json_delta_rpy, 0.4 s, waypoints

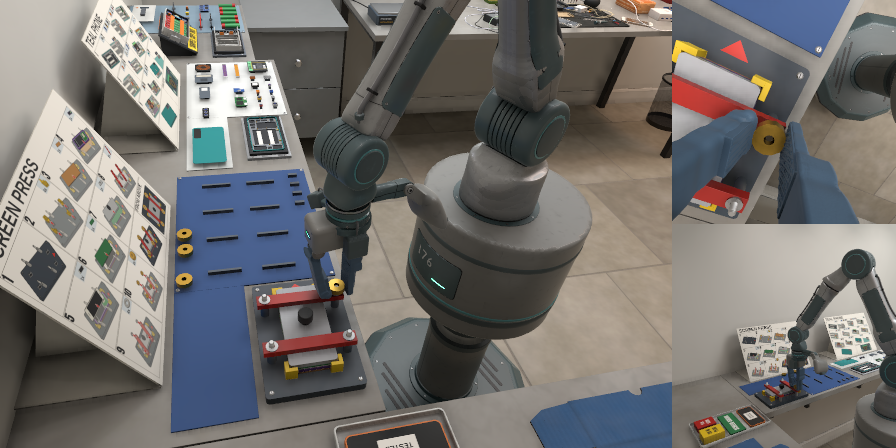R 432 72 58, -4 1 -100, -99 14 4, 25. Base. Camera 754 540 657, -41 -65 -64, -87 49 6

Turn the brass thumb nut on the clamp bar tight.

{"arm": {"position": {"x": 6.0, "y": 8.7, "z": -0.3}, "rotation": {"roll": 0.3, "pitch": 0.5, "yaw": -52.3}, "grip": 0.19}, "base": {"forward": -0.1, "left": 0.2, "turn_left": 0.0}}
